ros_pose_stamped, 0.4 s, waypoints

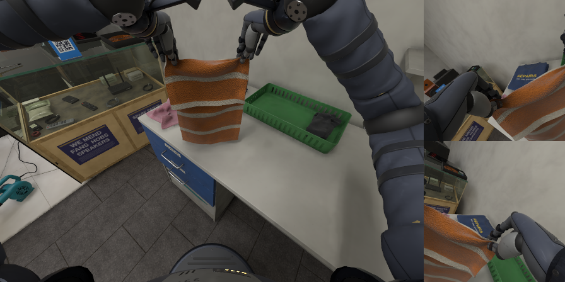R 590 -85 762, 34 16 -93, 93 9 36, 2, tips 15 35 124, 22 53 126, 9 53 127, -13 47 121, -27 49 110. L 571 106 763, 36 -8 -93, -93 -10 -36, 0, tips 17 -36 125, 22 -51 126, 2 -49 125, -12 -47 122, -28 -49 109. Base. Head 0 49. Camera 128 0 922, 66 0 -75, 0 -100 0
right_pose: {position: {x: 0.5897, y: -0.0850, z: 0.7615}, orientation: {x: 0.650, y: 0.736, z: 0.176, w: 0.074}}
right_gripper: {position: 0.0024}
right_thumb: {thumb_x: 0.0147, thumb_y: 0.0354, thumb_z: 0.1242}
right_index: {index_x: 0.0221, index_y: 0.0527, index_z: 0.1264}
right_middle: {middle_x: 0.0092, middle_y: 0.0529, middle_z: 0.1266}
right_ring: {ring_x: -0.0129, ring_y: 0.0466, ring_z: 0.1212}
right_little: {little_x: -0.0273, little_y: 0.0487, little_z: 0.1097}
left_pose: {position: {x: 0.5705, y: 0.1060, z: 0.7634}, orientation: {x: -0.723, y: 0.664, z: -0.164, w: 0.096}}
left_gripper: {position: 0.0000}
left_thumb: {thumb_x: 0.0167, thumb_y: -0.0358, thumb_z: 0.1247}
left_index: {index_x: 0.0220, index_y: -0.0506, index_z: 0.1258}
left_middle: {middle_x: 0.0017, middle_y: -0.0494, middle_z: 0.1252}
left_ring: {ring_x: -0.0123, ring_y: -0.0472, ring_z: 0.1217}
left_little: {little_x: -0.0279, little_y: -0.0490, little_z: 0.1087}
base: {forward: 0.0000, left: 0.0000, turn_left: 0.000}
head: {pan: 0.001, tilt: 0.851}

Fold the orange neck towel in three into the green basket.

right_pose: {position: {x: 0.5909, y: -0.0422, z: 0.8081}, orientation: {x: 0.697, y: 0.685, z: 0.186, w: 0.104}}
right_gripper: {position: 0.0000}
right_thumb: {thumb_x: 0.0206, thumb_y: 0.0750, thumb_z: 0.1035}
right_index: {index_x: 0.0180, index_y: 0.0267, index_z: 0.1131}
right_middle: {middle_x: 0.0054, middle_y: 0.0393, middle_z: 0.1193}
right_ring: {ring_x: -0.0129, ring_y: 0.0475, ring_z: 0.1216}
right_little: {little_x: -0.0272, little_y: 0.0492, little_z: 0.1096}
left_pose: {position: {x: 0.5994, y: 0.1490, z: 0.8106}, orientation: {x: -0.667, y: 0.714, z: -0.188, w: 0.100}}
left_thumb: {thumb_x: 0.0208, thumb_y: -0.0759, thumb_z: 0.1036}
left_index: {index_x: 0.0178, index_y: -0.0265, index_z: 0.1134}
left_middle: {middle_x: 0.0050, middle_y: -0.0390, middle_z: 0.1194}
left_ring: {ring_x: -0.0123, ring_y: -0.0473, ring_z: 0.1218}
left_little: {little_x: -0.0279, little_y: -0.0494, little_z: 0.1092}
base: {forward: -0.0003, left: 0.0000, turn_left: 0.000}
